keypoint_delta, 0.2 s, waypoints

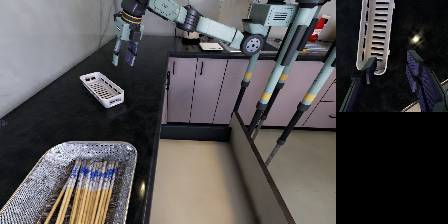R -175 212 622, -36 93 12, 66 16 73, 52. Camera 1198, 1 60 80, 100 -1 0

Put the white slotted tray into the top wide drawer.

R471509502500502509510502499
